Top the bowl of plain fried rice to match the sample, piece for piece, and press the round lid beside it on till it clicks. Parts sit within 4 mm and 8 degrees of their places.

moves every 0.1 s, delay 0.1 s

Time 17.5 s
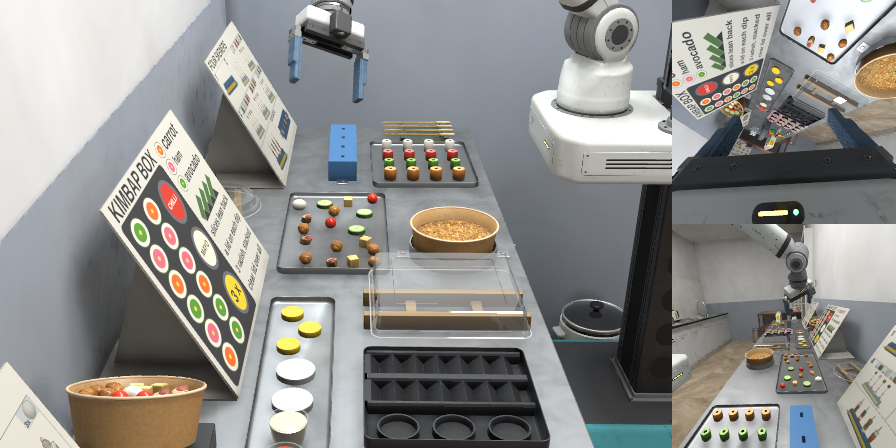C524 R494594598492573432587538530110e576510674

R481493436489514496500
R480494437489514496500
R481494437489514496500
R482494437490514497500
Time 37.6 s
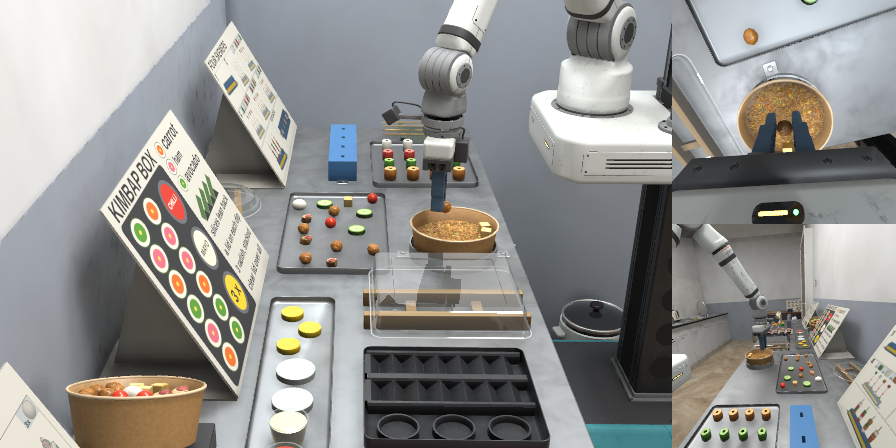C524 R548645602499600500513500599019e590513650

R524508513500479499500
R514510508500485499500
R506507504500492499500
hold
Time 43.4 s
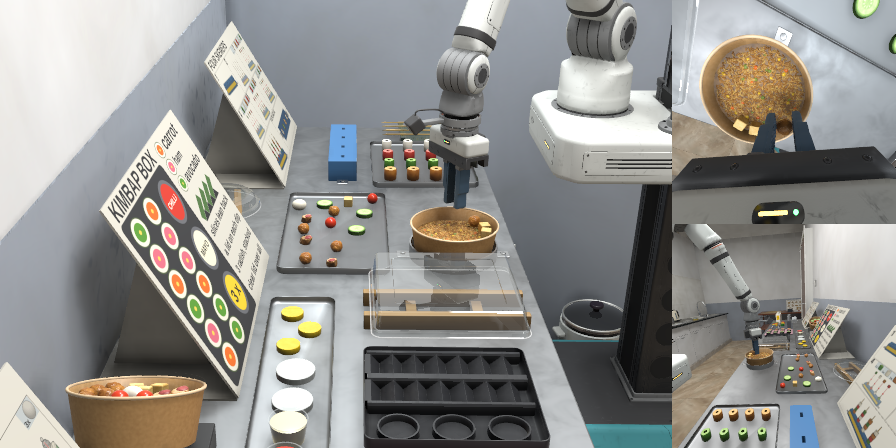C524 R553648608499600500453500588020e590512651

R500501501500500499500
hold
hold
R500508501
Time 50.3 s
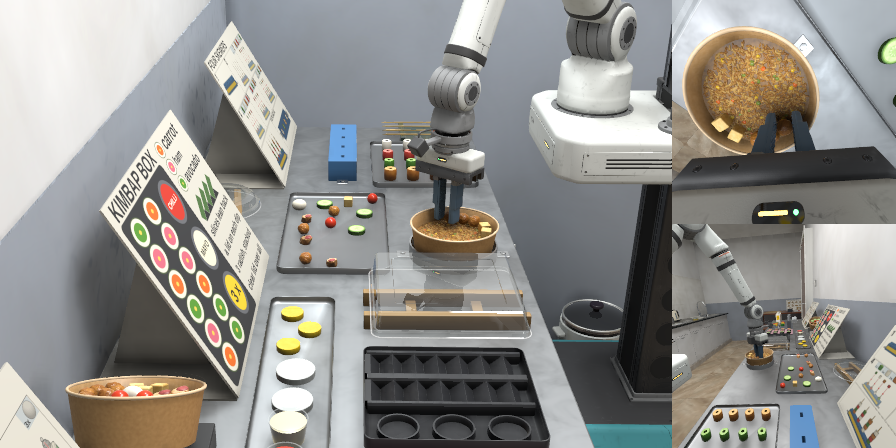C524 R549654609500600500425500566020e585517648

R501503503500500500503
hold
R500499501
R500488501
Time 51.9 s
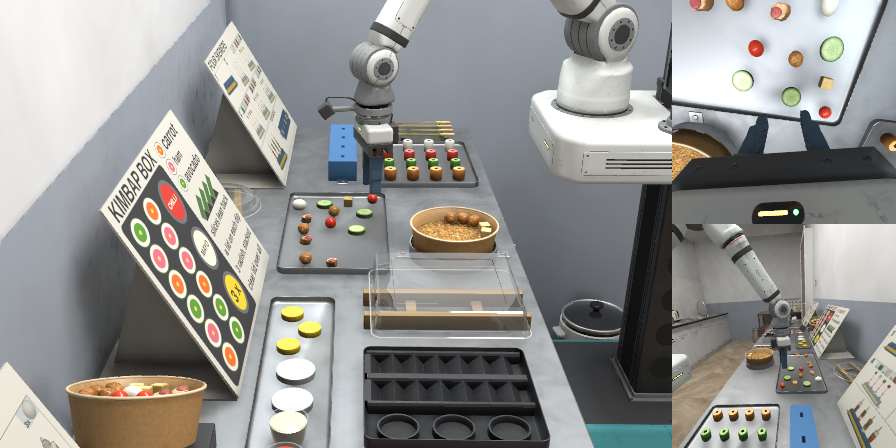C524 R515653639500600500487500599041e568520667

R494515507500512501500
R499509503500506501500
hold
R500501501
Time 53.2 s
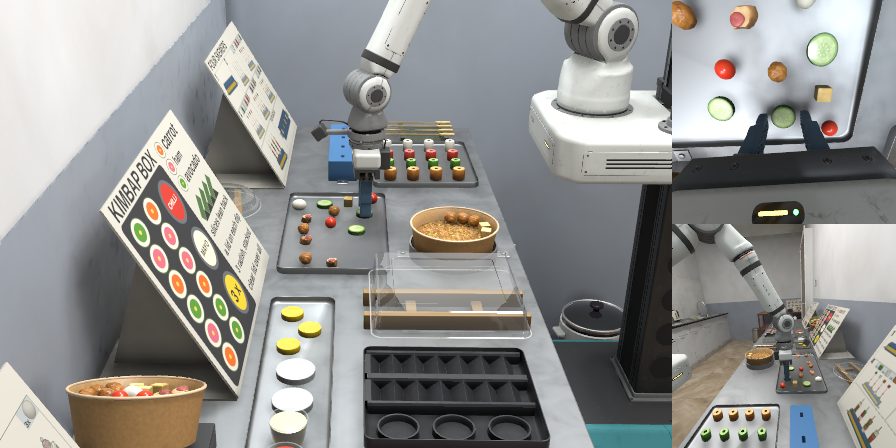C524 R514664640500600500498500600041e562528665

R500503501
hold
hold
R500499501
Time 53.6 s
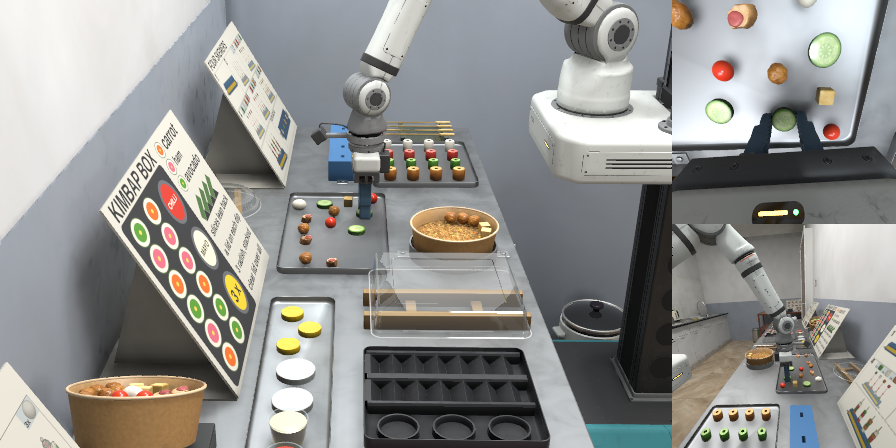C524 R514665640500600500498500600031e562528665

R501490501
R502479500500501500497
R506469494500505500500
R512465485500509500500
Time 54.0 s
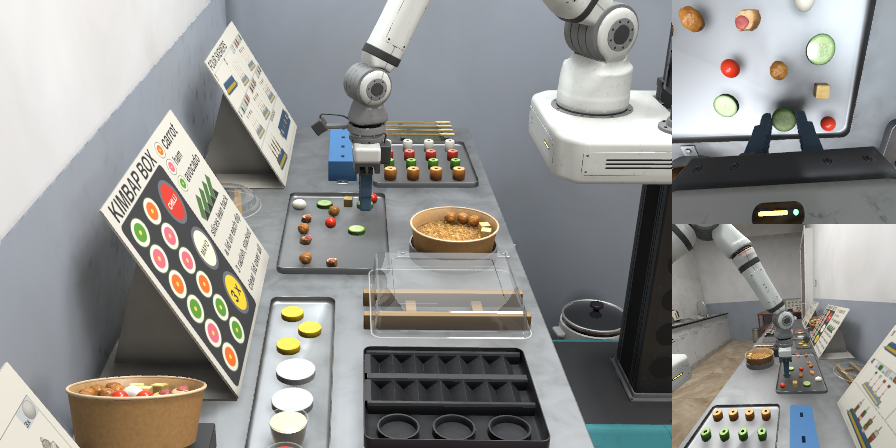C524 R515657639500600500501500600031e566523666

R522469470500513500500
R532478457500516499500
R538489449500517499500
R537496448499517500500
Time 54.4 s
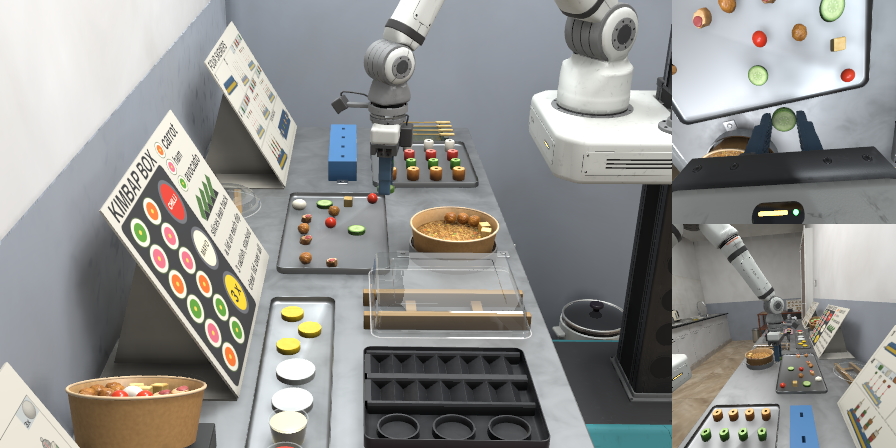C524 R527646622500600501523500597031e577516659

R534502454499517500500
R528504462499517499500
R519508474499514499500
R511510486499509500500
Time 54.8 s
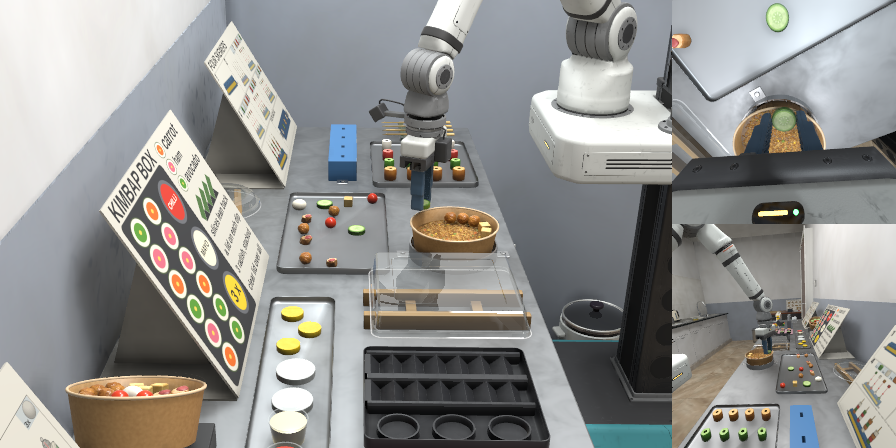C524 R539648605500600500545500589031e583517650

R505508495499505500500
hold
hold
hold
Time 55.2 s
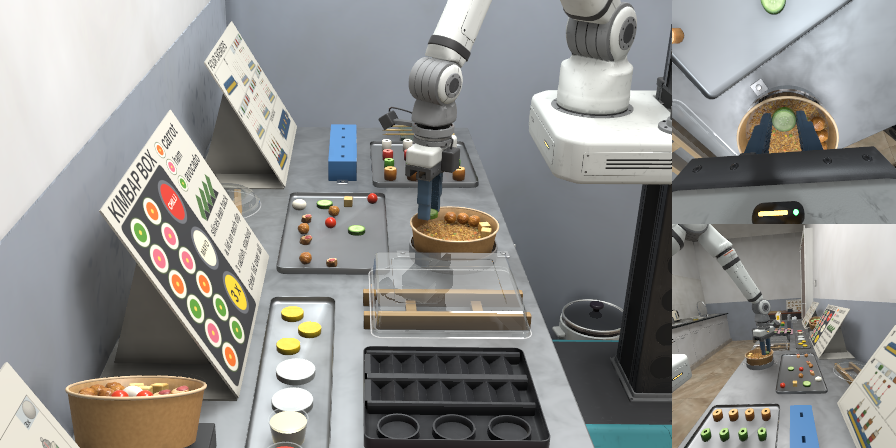C524 R540650604500600500549500587031e583518649

R500508502
R500514502500501500500
R500516502
R500512501
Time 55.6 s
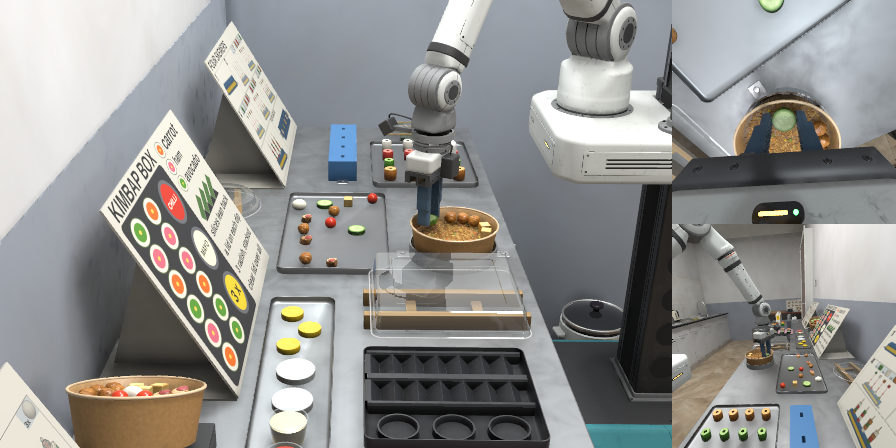C524 R540654604500600500550500587031e582521647

R500508502
R499505502
hold
R499501501500500500504
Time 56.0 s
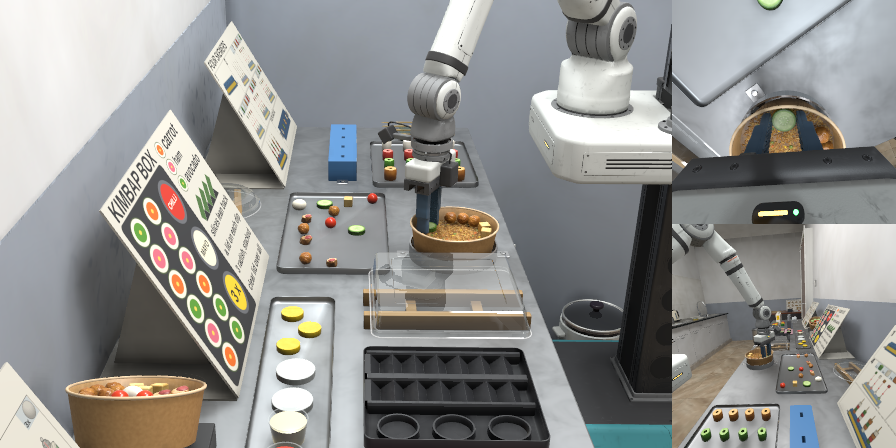C524 R540656604500600500550500587031e581522646

R500501501
hold
hold
R500498501
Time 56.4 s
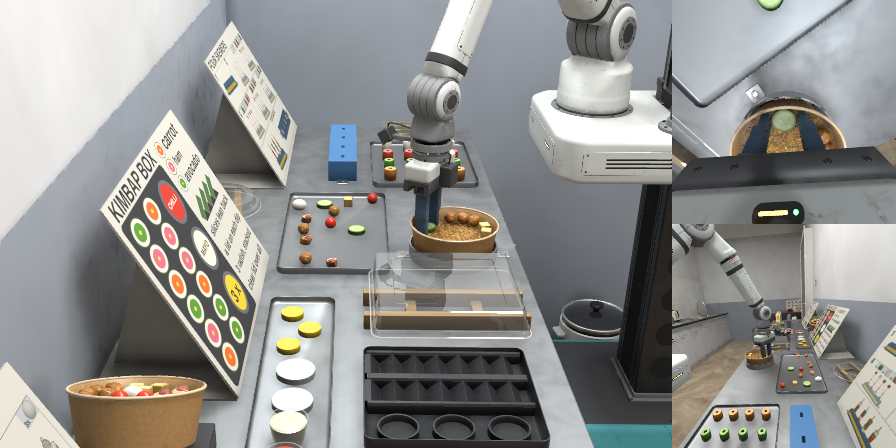C524 R540656604500600500550500587035e580522646

R500486501
R498474501500499500500
R486475498500497500500
R471486493500494500495
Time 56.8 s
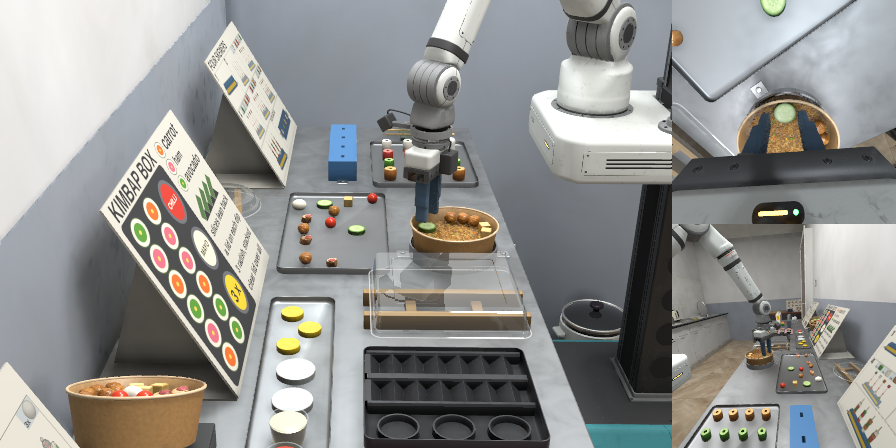C524 R538648603499600500548500588035e583518649

R454496488500490499500
R444500485500488500500
R439501484500487500500
R438502483500487501500
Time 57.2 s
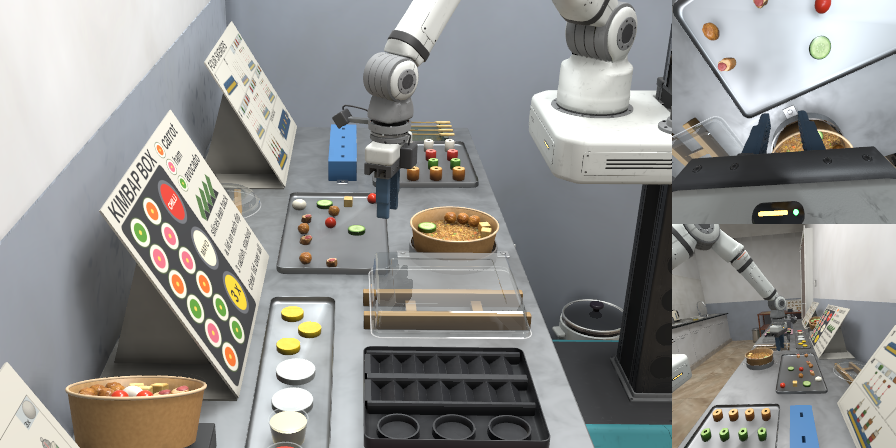C524 R515647597500600500533500594035e572529647

R438504484500487501500
R441508485500487501500
R450515487499487500500
R462520490499487500500
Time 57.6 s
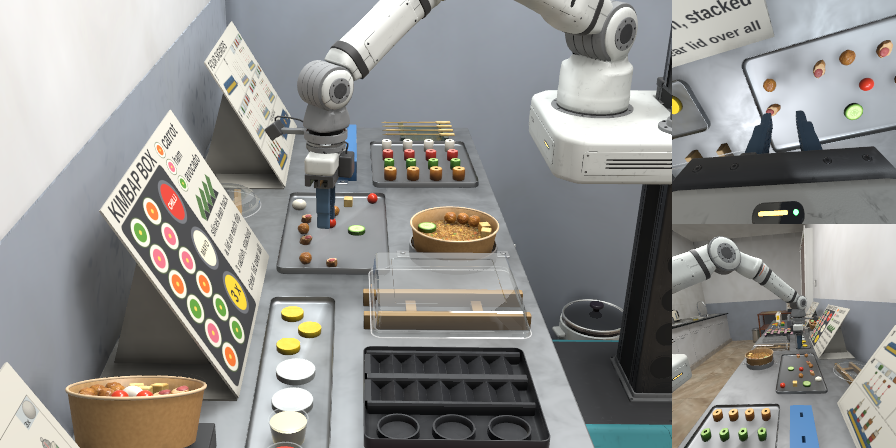C524 R491650590501600500515499599030e559551643

R478521495500490501500
R492518499500493501500
R499510500
R501504501499499501500
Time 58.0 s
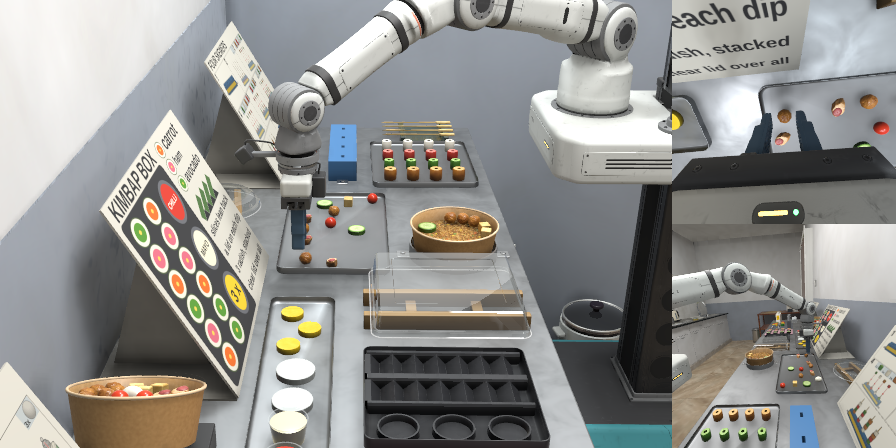C524 R484657588501600501504499600030e555564642

hold
R502500502
R501501502
R501506503
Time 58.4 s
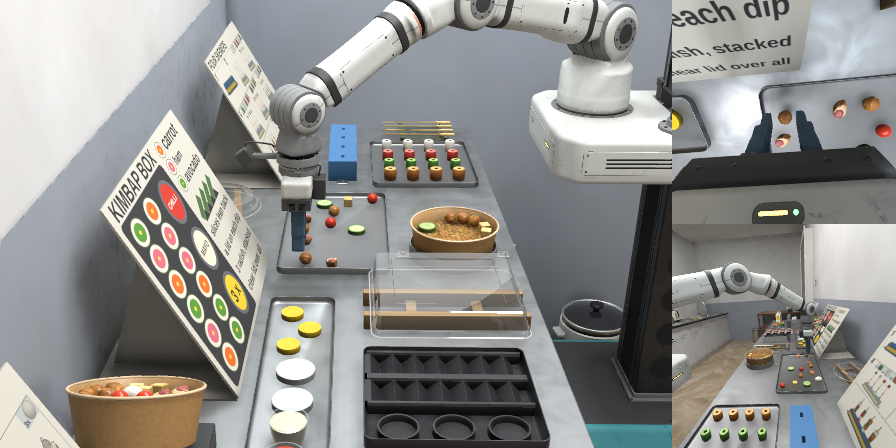C524 R484657588500600500504500600030e556563642

R501512503
R501514503
R501513502
R502509502
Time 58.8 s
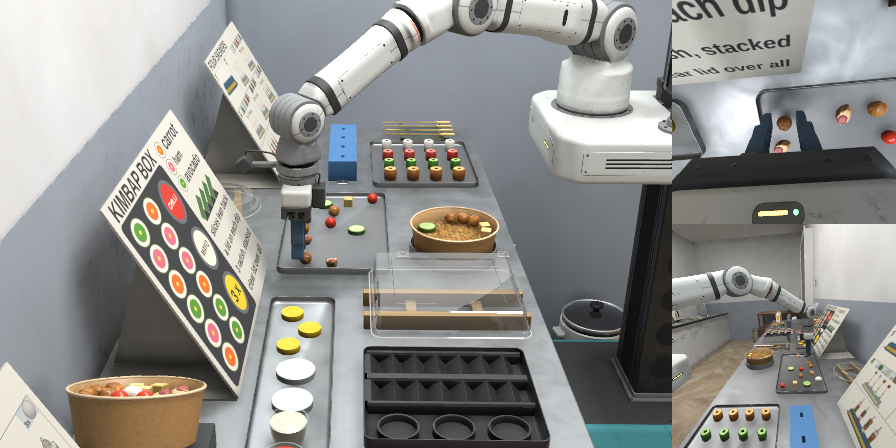C524 R484662589500600500504500600030e555566642

R502506502500500500488
hold
hold
hold
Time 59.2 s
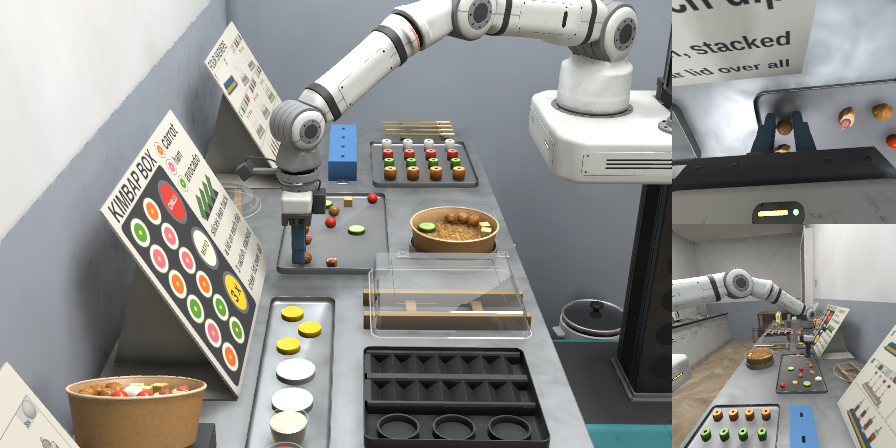C524 R484663589500600500504500600020e555567642

R501498502
R501489502
R502479502500499500500
R508470503500493500500
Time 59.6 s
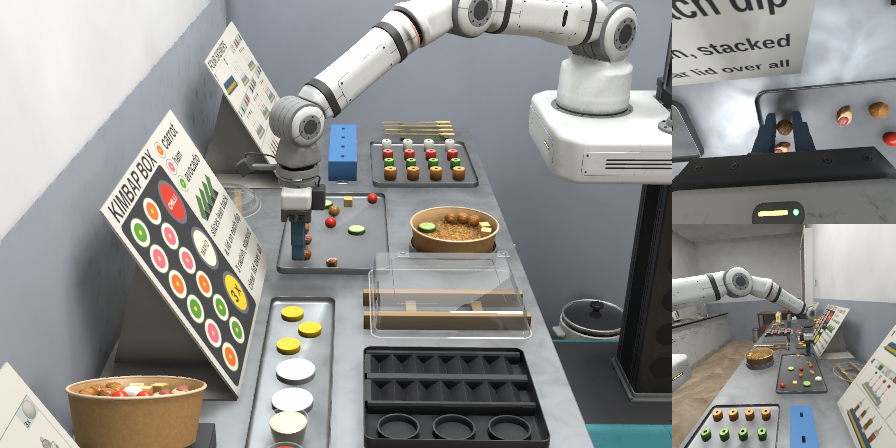C524 R484659589500600500503500600020e555564642

R516467506500485500500
R531470510500478500500
R545477515500473500500
R554486518500471500500
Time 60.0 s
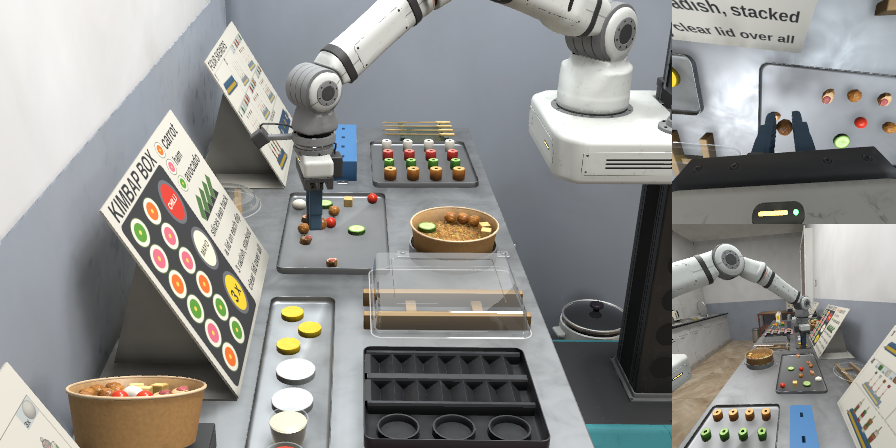C524 R496647592499600500474500597020e563543645

R555494519500471500500
R556499518501471499500
R556500518501470499500
R556501518500470499500
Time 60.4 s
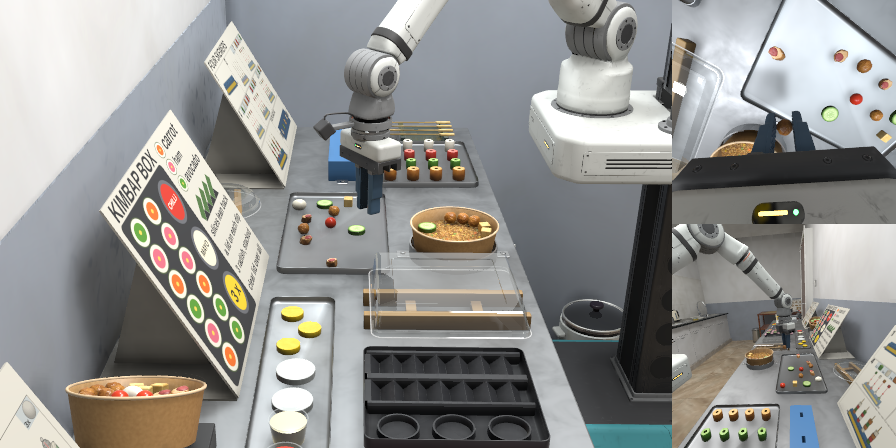C524 R520645599499600500436500577020e575525649

R555501518500471500500
R549503516501471500500
R540505514501472499500
R527508510500477499500
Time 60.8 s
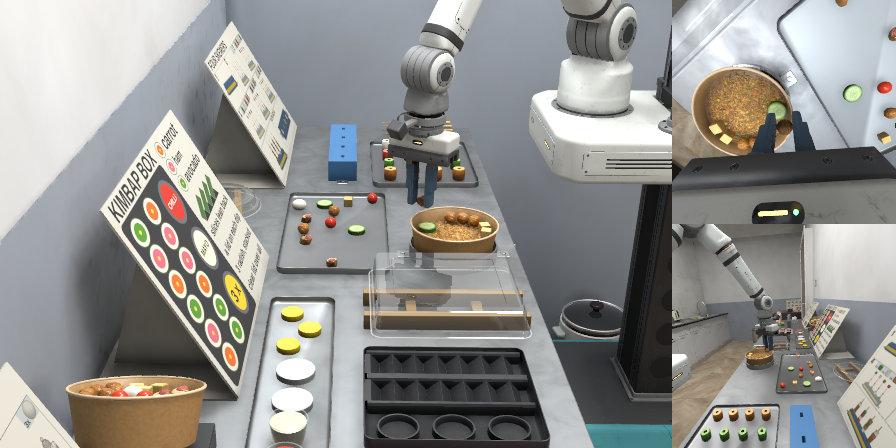C524 R540646605499600500410499543020e585515651

R515509506500484499500
R507507503500492500500
hold
hold
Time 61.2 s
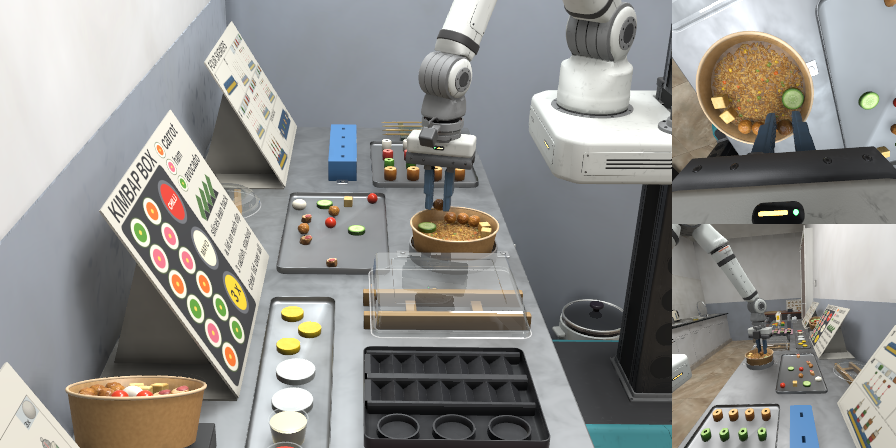C524 R545648607499600500404499529020e586515651

hold
R500508501500499499500
R501514501500498499500
R501516501
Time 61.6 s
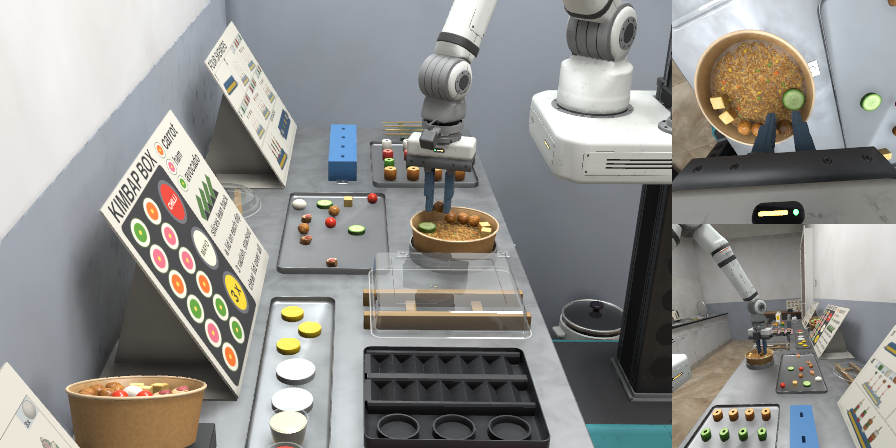C524 R545651607500600500404500528020e585517649

R501512501
R500508502
R500504504
R500503504
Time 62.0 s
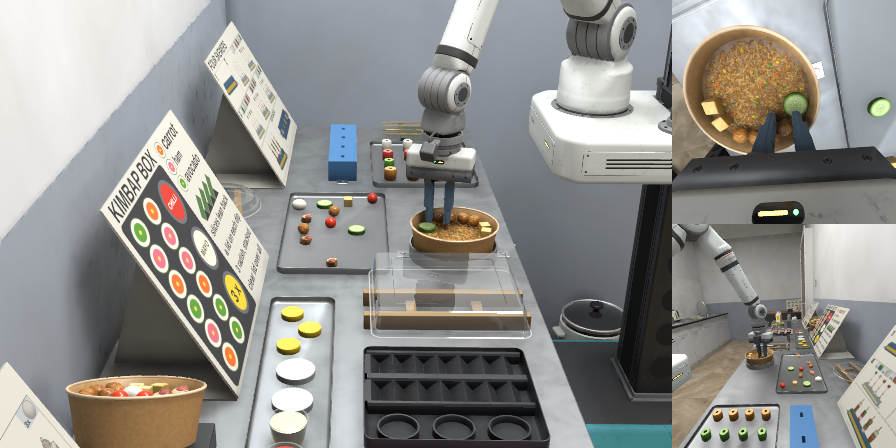C524 R545654607500600500404500527020e583519648

R500502502500500500503
hold
R500499501
R501489502
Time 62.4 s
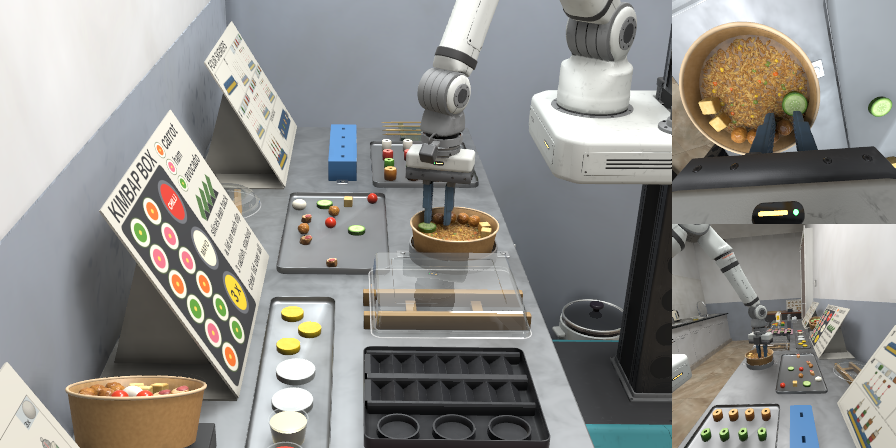C524 R545654607500600500404500528023e583519648

R499479503
R488480510
R475488518500499500507
R460496527
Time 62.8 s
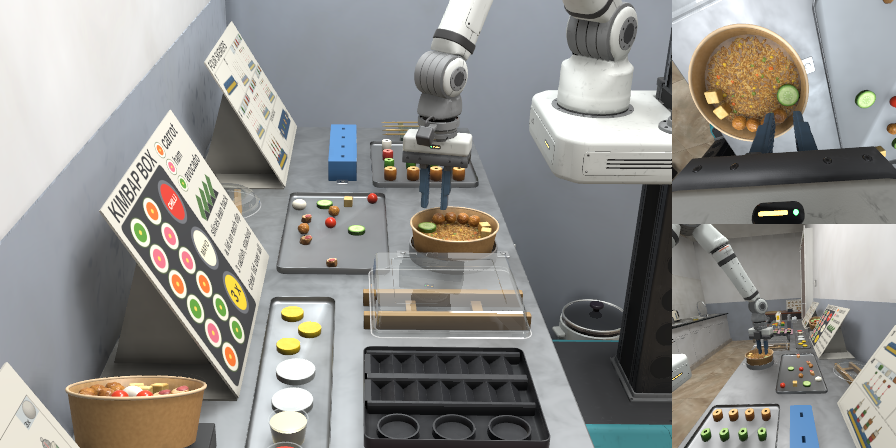C524 R540647611500600500404500527030e584515653

R452499533500499500500
R449501536
R449502536500499501500
R449505536500499501500
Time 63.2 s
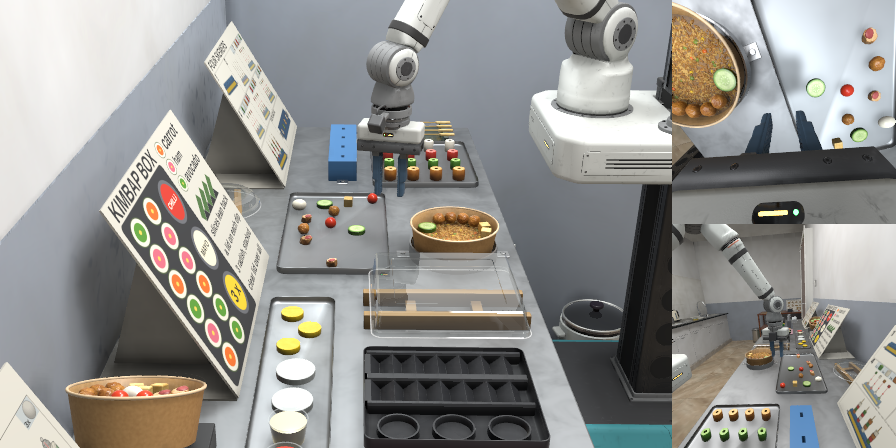C524 R519647625500600500403500526030e573519661

R450508535500499500500
R457514530500499500500
R468519523
R481520514500499501500
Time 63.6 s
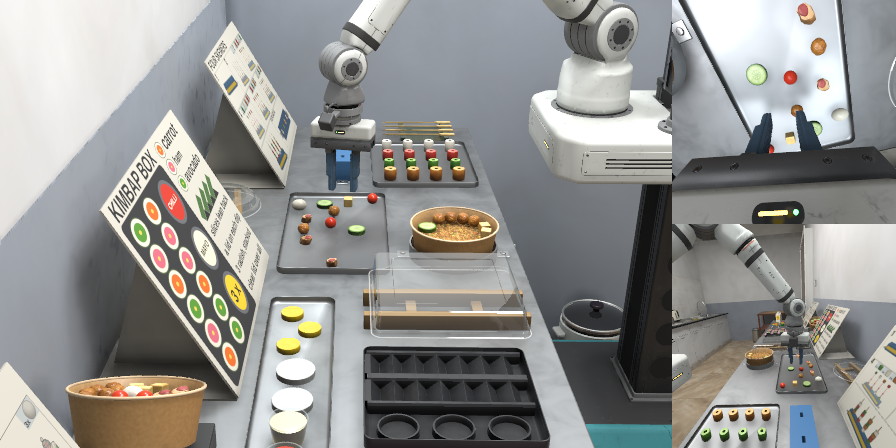C524 R501652637501600500403501524030e562527667

R491517507
R498510502
R500504501
hold
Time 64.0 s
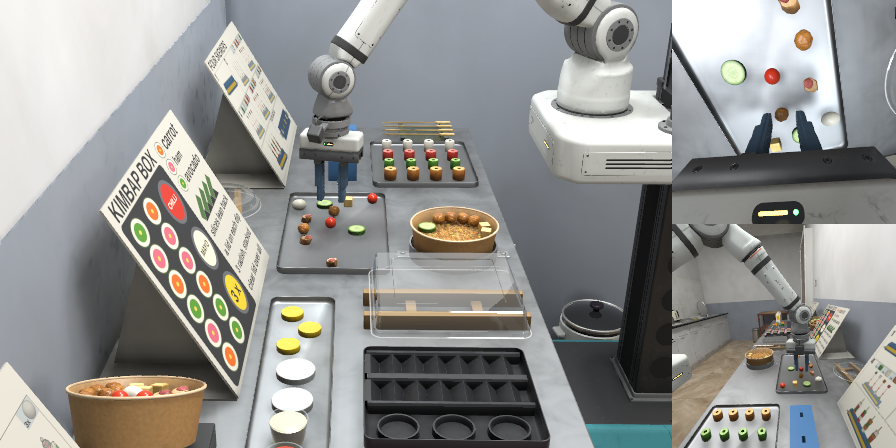C524 R499657638500600500403500524030e559530667

hold
R502506500
R504512499
R503516499
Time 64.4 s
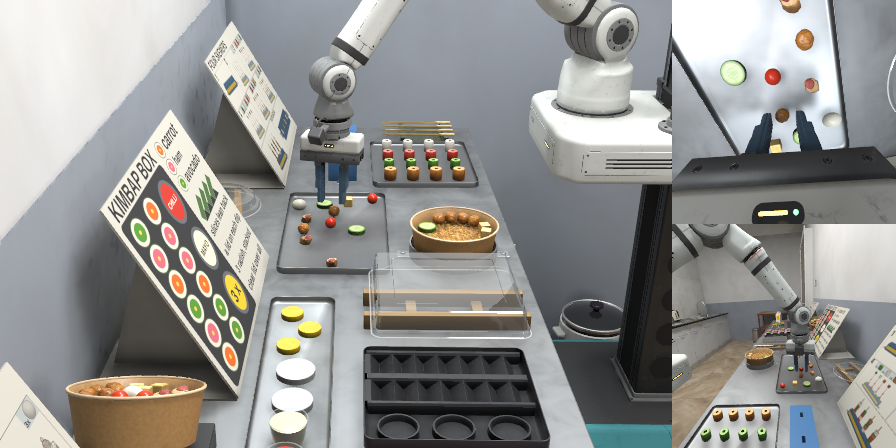C524 R499659638500600500403500524030e558532666

R501515500
R500510501
R500506501
R500503501
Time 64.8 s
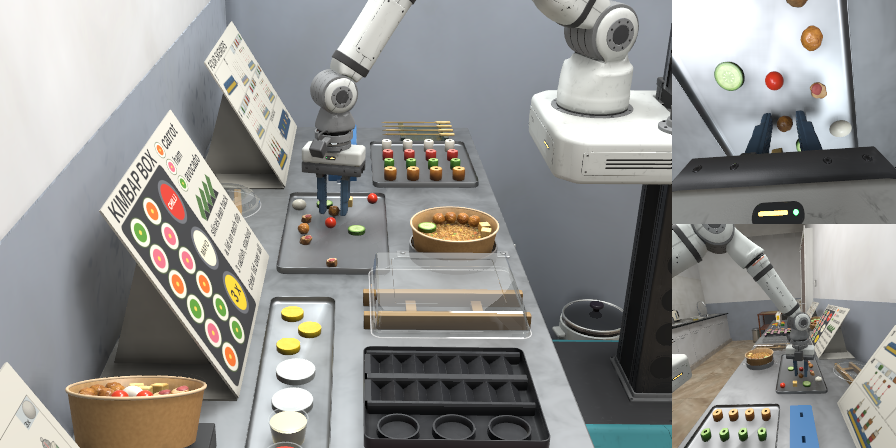C524 R500663638500600500403500524030e557534665

hold
R501501501500499500488
hold
R500500501500500500500
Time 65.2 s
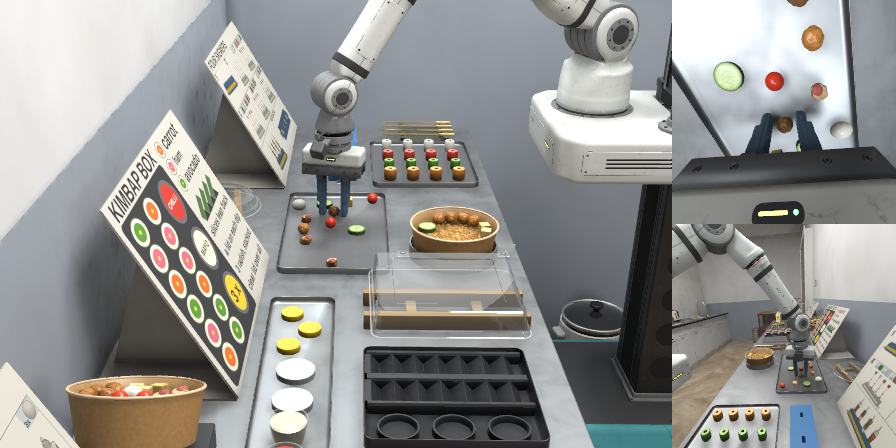C524 R500664638500600500403500523030e557535665

hold
hold
hold
R500499501
R501490501
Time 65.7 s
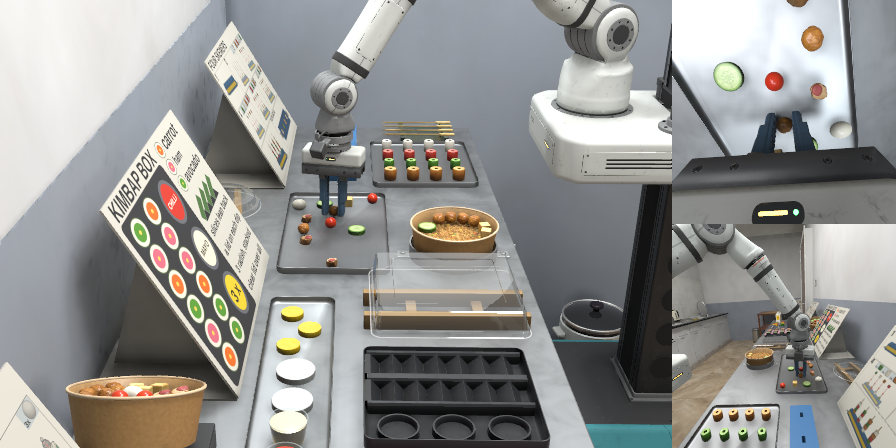C524 R499663638500600500403500523020e557534665

R502480501
R506471498500499500500
R513467493500497500500
R526471484500495500500
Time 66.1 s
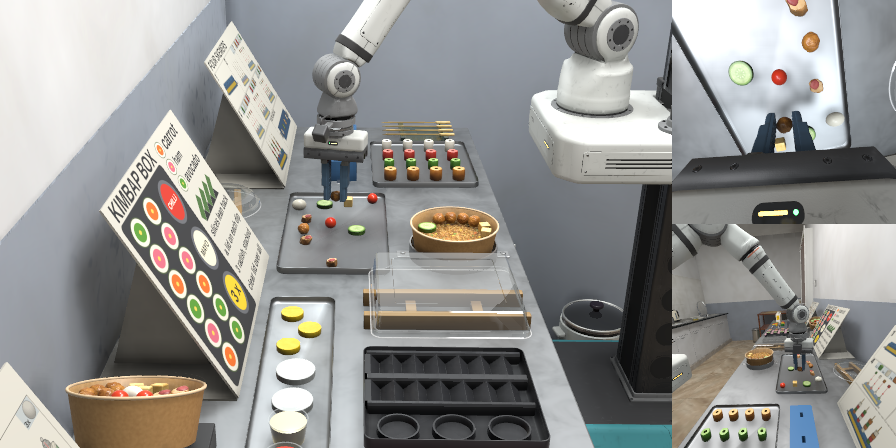C524 R502652636499600500402499521020e562526666

R538478476500494499500
R544487471500494499500
R546494470500494500500
R547499470500494500500
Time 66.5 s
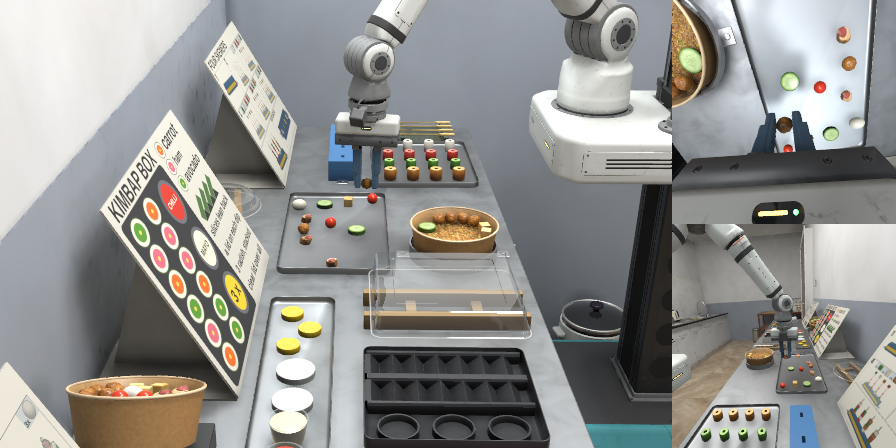C524 R519645624499600500401499513020e574518661

R548500470500494499500
R548501470499495499500
R546501470499495500500
R541502474500494500500
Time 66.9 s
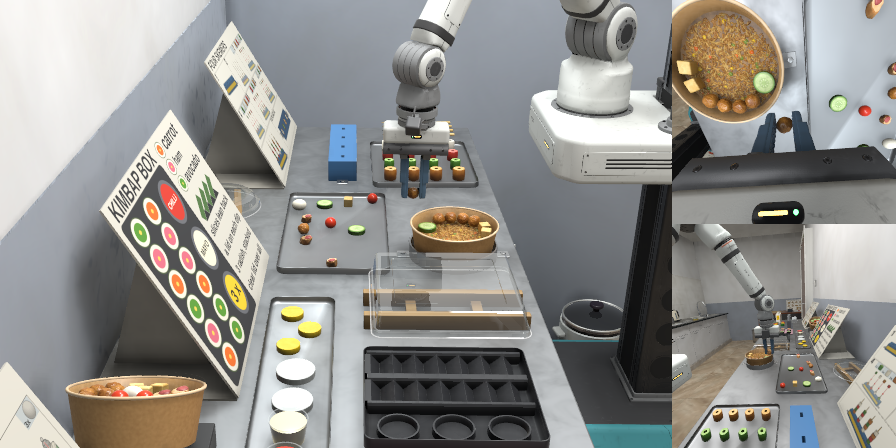C524 R539645611499600500400499505020e584514654

R534505479500494499500
R523508486499495499500
R513509493499497499500
R505507498
